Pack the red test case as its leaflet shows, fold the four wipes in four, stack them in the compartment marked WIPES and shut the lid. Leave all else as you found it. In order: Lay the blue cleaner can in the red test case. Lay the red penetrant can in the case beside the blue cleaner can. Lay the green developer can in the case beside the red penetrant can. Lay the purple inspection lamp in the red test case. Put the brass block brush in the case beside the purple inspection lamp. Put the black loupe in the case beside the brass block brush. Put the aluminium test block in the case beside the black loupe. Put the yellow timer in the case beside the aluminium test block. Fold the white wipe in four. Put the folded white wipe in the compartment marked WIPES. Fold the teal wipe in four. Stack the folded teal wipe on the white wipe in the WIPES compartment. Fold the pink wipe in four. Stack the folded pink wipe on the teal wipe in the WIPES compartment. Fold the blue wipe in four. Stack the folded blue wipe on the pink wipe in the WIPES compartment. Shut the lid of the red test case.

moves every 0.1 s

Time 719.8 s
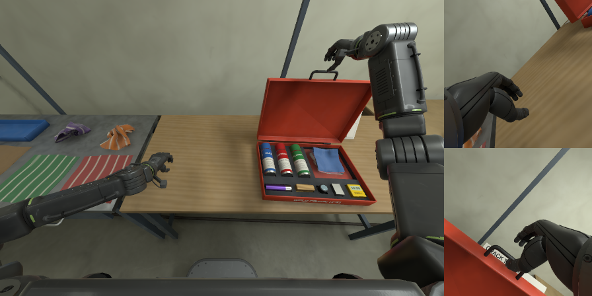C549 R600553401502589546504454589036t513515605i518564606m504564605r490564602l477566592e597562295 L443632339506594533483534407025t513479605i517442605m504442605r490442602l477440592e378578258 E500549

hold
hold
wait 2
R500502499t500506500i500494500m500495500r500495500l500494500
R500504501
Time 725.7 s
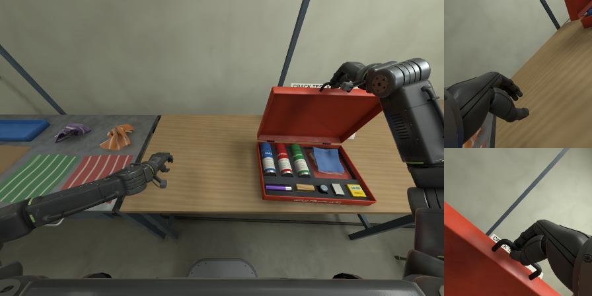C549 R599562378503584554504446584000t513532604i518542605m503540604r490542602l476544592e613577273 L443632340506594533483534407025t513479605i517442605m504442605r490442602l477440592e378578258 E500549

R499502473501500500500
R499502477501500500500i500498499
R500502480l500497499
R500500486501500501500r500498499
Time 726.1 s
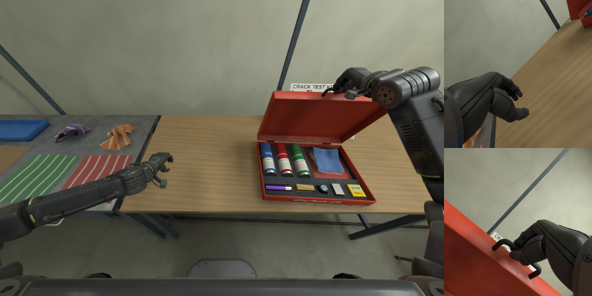C549 R598563371504584555504445583000t513531604i518542605m503540604r489542602l476544592e617577266 L443632340506594533483534407025t513479605i517442605m504442605r490442602l477440592e378578258 E500549

hold
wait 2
Ri499499500
hold
R500499495t500516494i499496498
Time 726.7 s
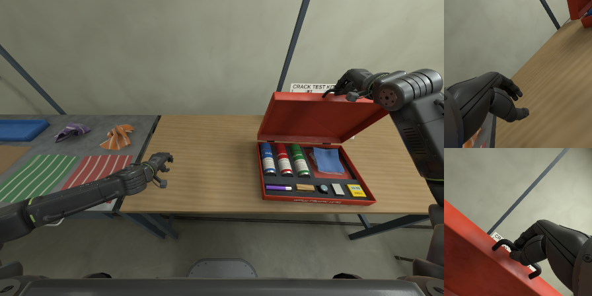C549 R598563370503583555504445583000t513531604i517542605m503539604r489542602l476544592e618577264 L443632340506594533483534407025t513479605i517442605m504442605r490442602l477440592e378578258 E500549

R500501490t501518493i500495498m500498499
R500503485501500500500i500495498r501498499
R499504481l501497499
R499505478502501501500
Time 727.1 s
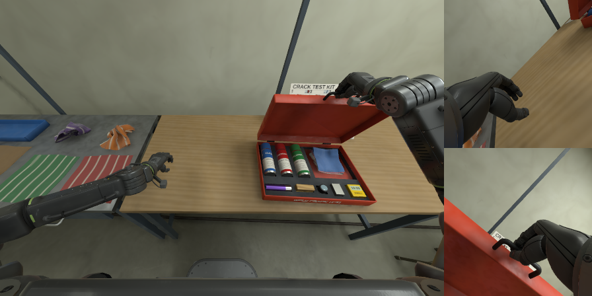C549 R598565366503583556503444583000t513532604i518541605m503539604r490542602l476544592e620577260 L443632340506594533483534407025t513479605i517442605m504442605r490442602l477440592e378578258 E500549

R499505476502501501500t500516493
R500507475
R500507473502500501500
R499509472502500501500e511489467
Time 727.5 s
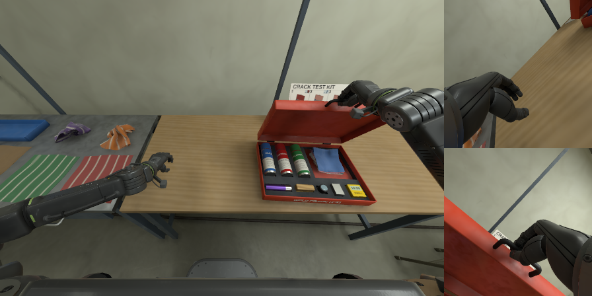C549 R598567358504581558504442581000t513532604i518541605m503539604r490542602l476544592e623575251 L443632340506594533483534407025t513479605i517442605m504442605r490442602l477440592e379578258 E500549

R499510470502500501500i499493497r500499500e508494467
R498511469502500500500
R498513468
R498514468502500500500
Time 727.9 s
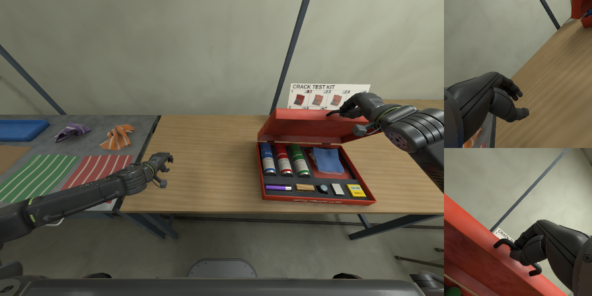C549 R597572349504580560503440580000t513532604i517541604m503539604r490541602l476544592e624576241 L443632340506594533483534407025t513479605i517442605m504442605r490442602l477440592e378578258 E500549

R499514467502500501500r500498499
R499516466502501501500
R499517466502501501500
R499519466503501500500
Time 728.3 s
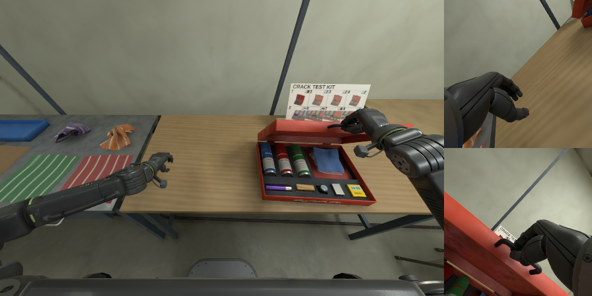C549 R597577340503578562504438578000t513532604i517540604m503539603r489541602l476544592e620588230 L443632340506594533483534407025t513479605i517442605m504442605r490442602l477440592e378578258 E500549

R499521466503500500500
R499522466503500500500
R499524467
R499525468502500501500
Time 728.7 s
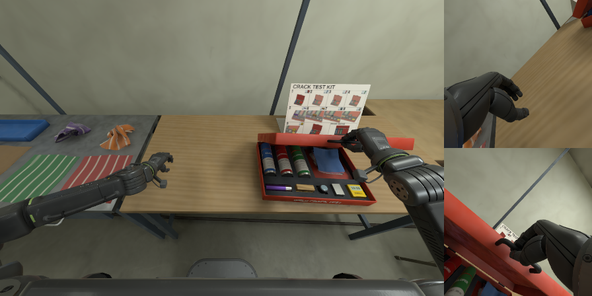C549 R596586329504576565503435576000t513532604i517540604m503539603r489541602l476544592e612597217 L443632340506594533483534407025t513479605i517442605m504442605r490442602l477440592e378578257 E500549

R499526468503500501500
R499527470503500501500
R499528471503500500500e475505460
R499529472503500500500l500497499e476501463
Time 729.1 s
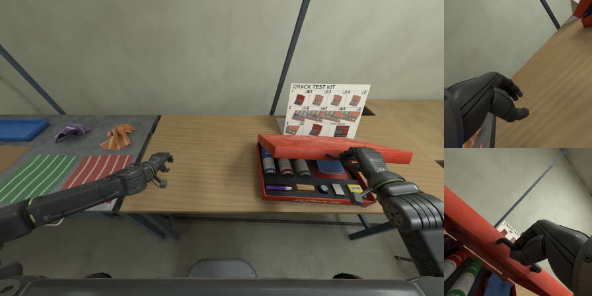C549 R596595320504574568503432574000t513531604i517540604m503539604r489541602l476544592e603602204 L443632340506594533483534407025t513479605i517442605m504442605r490442602l477440592e379578258 E500549

R499530473e477499465
R499530475503500501500e478497469
R500530477
R500530478503500501500
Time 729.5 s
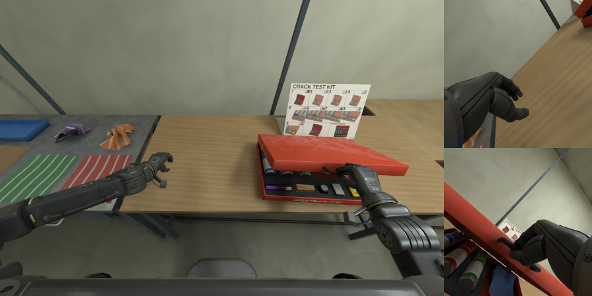C549 R596605313504571570503430571000t513531604i517541604m503539604r489541602l476543592e596601193 L443632340506594533483534407025t513479605i517442605m504442605r490442602l477440592e379578258 E500549

R500529480
R500529481502500501500
R500529483502500501500
R500528484502500502500
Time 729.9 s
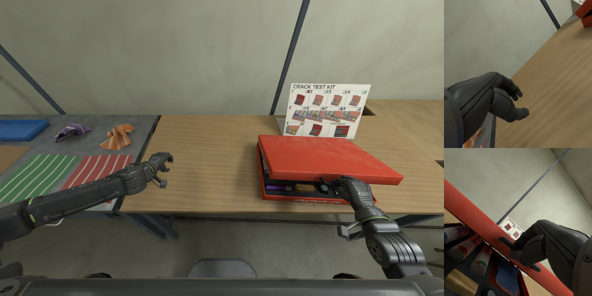C549 R595614309505570571503428570000t513531604i517541604m503539604r489542602l476543592e591600187 L443632340506594533483534407025t513479605i517442605m504442605r490442602l477440592e379578258 E500549

R500527485502500502500
R500526487502500501500
R500525488502500501500
R500524489
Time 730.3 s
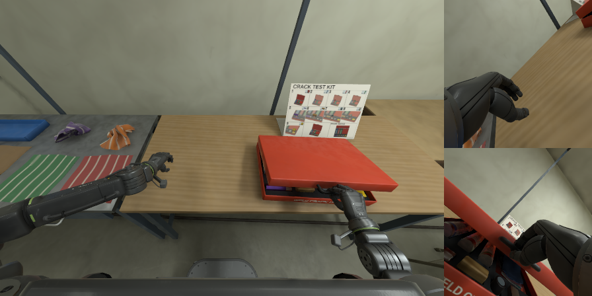C549 R595624305505568574502426568000t513531604i517541605m503540604r489542602l477543592e588600184 L443632340506594533483534407025t513479605i517442605m504442605r490442602l477440592e379578258 E500549

R500522490t500517494m501497498r501497499l498498500
R500521491501500502500
R500519492
R500514493501500501500
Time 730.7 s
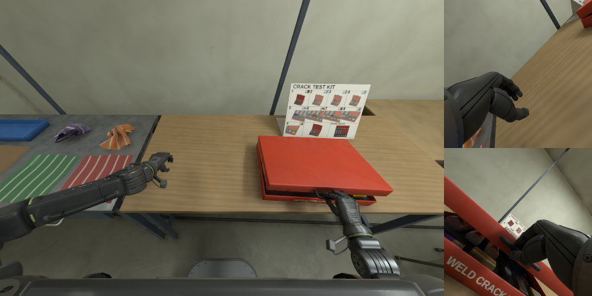C549 R595630304505567574503426567000t513531605i517541605m504540604r489542603l476543592e586600184 L443632340506594533483534407025t513479605i517442605m504442605r490442602l477440592e379578258 E500549

R500508495
hold
hold
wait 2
R500501496
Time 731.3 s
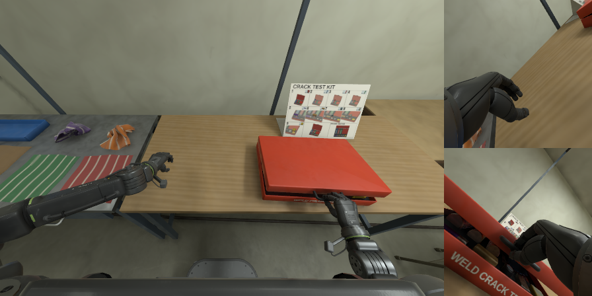C549 R595633304505566575503425566000t513531605i517541605m504540604r489542603l476543592e586601184 L443632340506594533483534407025t513479605i517442605m504442605r490442602l477440592e379578258 E500549

R500502496
R500504496
R500505496501499502500
R500507495
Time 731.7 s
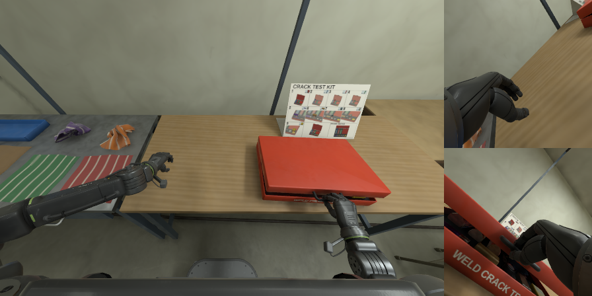C549 R595634303505566575502425566000t513531605i517541605m504540604r489542603l476543592e586601184 L443632340506594533483534407025t513479605i517442605m504442605r490442602l477440592e379578258 E500549

R501508495
R500510495501500501500
R500510495
R500511495r501496498l498497499
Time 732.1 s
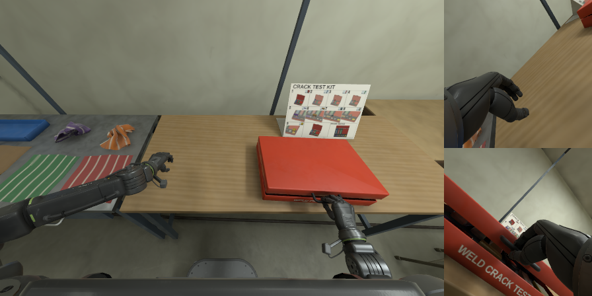C549 R595637303505565576502424565000t513531605i517541605m504540604r489542603l476543592e586602185 L443632340506594533483534407025t513479605i517442605m504442605r490442602l477440592e379578258 E500549

R500511496
R500511496500500502500
R500511496
R501511496500500502500
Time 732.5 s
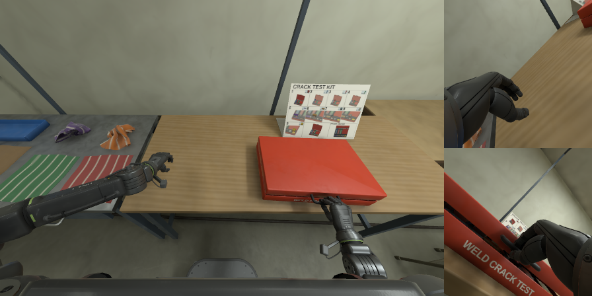C549 R595640303505564576502424564000t513532604i517542605m504540604r490542603l476544593e586603186 L443632340506594533483534407025t513479605i517442605m504442605r490442602l477440592e379578258 E500549

R501512496
R501511496500500502500
R500504496
R500504496
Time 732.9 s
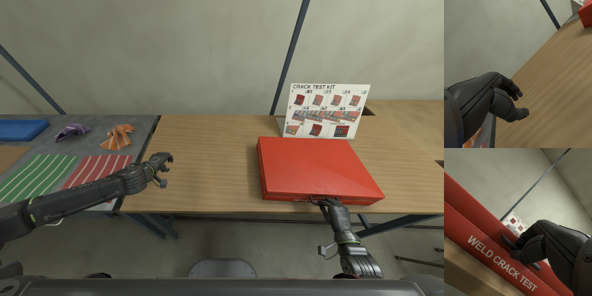C549 R595642302505564577502423564000t513532604i517542605m504540604r490542603l476544593e585603186 L443632340506594533483534407025t513479605i517442605m504442605r490442602l477440592e379578258 E500549

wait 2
R501503497t501512496i500494497r500496498l500497499
R501502497t500504499i500498499m500499499r500499499l500499500
R501501497t500499500i500501500m500501500r500501500l500501500
R500499497t500498500m500501500l499501500
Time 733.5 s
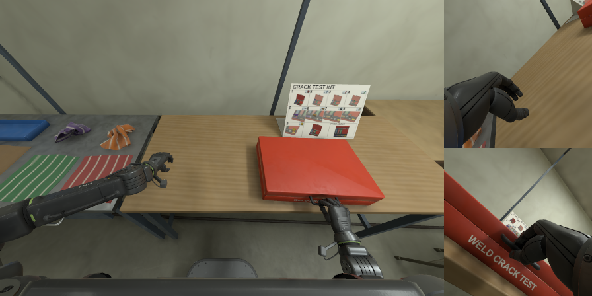C549 R595643302505564576502423564000t513531605i518545605m504543605r489545603l477546593e585603187 L443632340506594533483534407025t513479605i517442605m504442605r490442602l477440592e379578258 E500549

Rt500498500i500501500m500501500r500501500l498503500
R500498497t500498499i500501499m500501499r500501499l498504500
R500498496t500495500i500506500m500507500r501506499l499507500
R499497495t500490500i500513499m500513499r500515500l501510499
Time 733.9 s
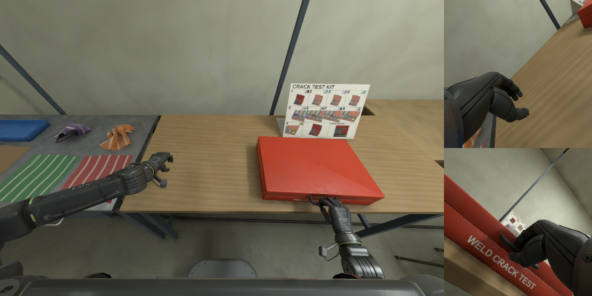C549 R595642302505564576503424564006t513528604i518547605m504547605r489548603l475551593e585603186 L443632340506594533483534407025t513479605i517442605m504442605r490442602l477440592e379578258 E500549

R499497494t500485500i499519499m500518499r500517499l501513499
R499496494t500487500i500515500m500517499r500515499l499513499
R499495493t500492500m500510501r500507499l501510499
R499494492t500497500i500502501m500503501
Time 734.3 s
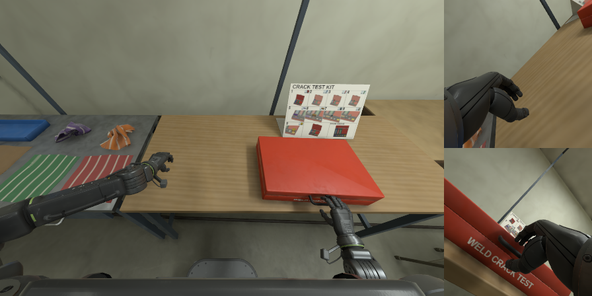C549 R595641300504564576503424564039t513514604i518566605m504566605r489566602l476566592e585601185 L443632340506594533483534407025t513479605i517442605m504442605r490442602l477440592e379578259 E500549

R499493491l501502500
R499492490
R500491489
R500491489
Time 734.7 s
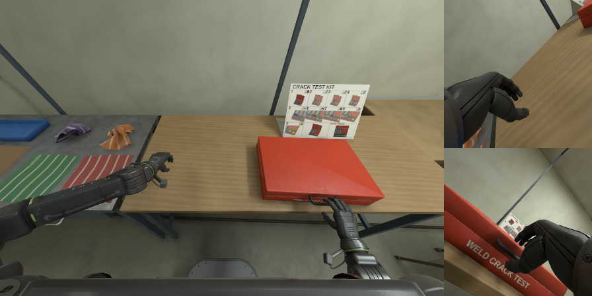C549 R595638297504564576503424564040t513513604i517566606m504566605r489566602l477568592e584599182 L443632340506594533483534407025t513479605i517442605m504442605r490442602l477440592e379578259 E500549

R500494492e492497493
Re484505496
Re478511498
Re476514500
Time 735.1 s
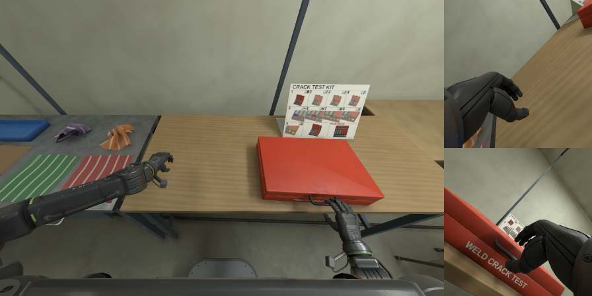C549 R595637295504564576503423564040t513513604i517566606m504566605r489566602l477568592e581599180 L443632340506594533483534407025t513479605i517442605m504442605r490442602l477440592e379578259 E500549

Re475514501
Re474515502
Re473515504
R501500499e470516506
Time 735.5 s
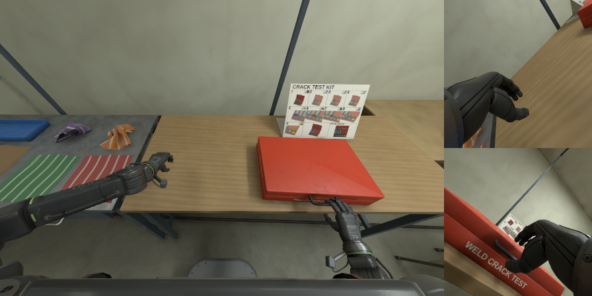C549 R595637295504564577503423564040t513513604i517566606m504566605r489566602l477568592e572604181 L443632340506594533483534407025t513479605i517442605m504442605r490442602l477440592e379578259 E500549

Re467518508
Re462520512
Re456523517
R501499498499500500500t500496500i500504500m499504500r500504500l500504500e458520518
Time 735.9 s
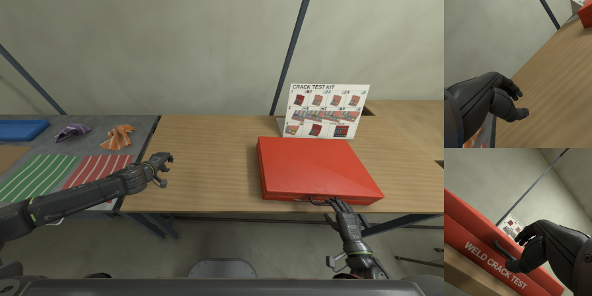C549 R595637295504564577503423564040t513513604i517566606m504566605r489566602l477568592e560610184 L443632340506594533483534407025t513479605i517442605m504442605r490442602l477440592e379578259 E500549

R502496495497500500500t500490500i500510500m499510500r500510500l500507500e473510510
R504491492495500500500e494498497
R507486489493500501500e515486484
R509482488491500501500l500502499e531476476
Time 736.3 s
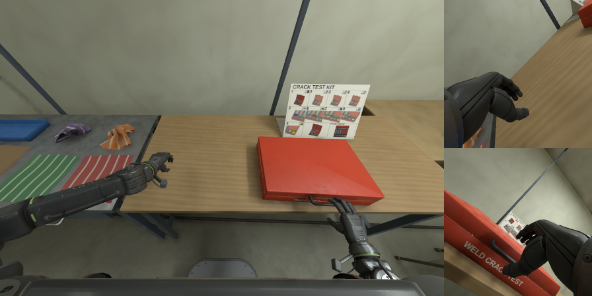C549 R596634293504569573504427568059t513503604i517575606m503575605r489576602l477575592e556611185 L443632340506594533483534407025t513479605i517442605m504442605r490442602l477440592e379578259 E500549

R511480488490500501500e543468473
R511480489490500500500
R510481490490500500500
R508482491491500500500e539463484
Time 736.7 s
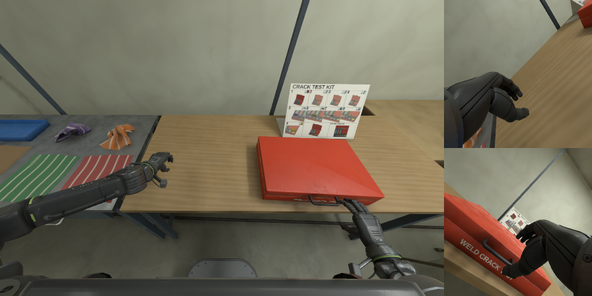C549 R600628289504577564504436577060t513503604i517575606m503576605r489576602l477574592e570599176 L443632340506594533483534408025t513479605i517442605m504442605r490442602l477440592e379578259 E500549

R506484493492500501500e525473490
R505488494494500501500e512485495
Re506492497
hold
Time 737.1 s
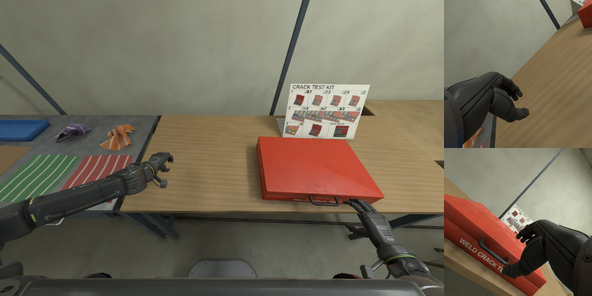C549 R601625287503581559504441581060t513503604i517575606m503576605r489576602l477574592e577593173 L443632340506594533483534407025t513479605i517442605m504442605r490442602l477440592e379578259 E500549

hold
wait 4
R500500501
R500501501
hold
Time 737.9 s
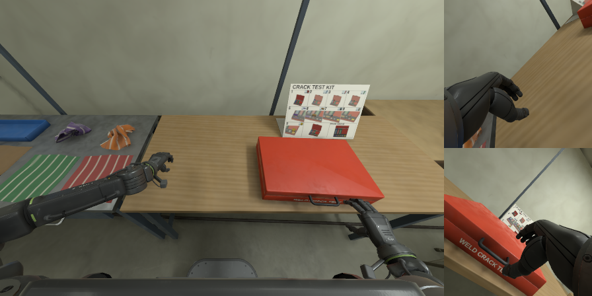C549 R601625287503581559504441581060t513503604i517575606m503576605r489576602l477574592e577592174 L443632340506594533483534408025t513479605i517442605m504442605r490442602l477440592e379578259 E500549

hold
hold
hold
hold
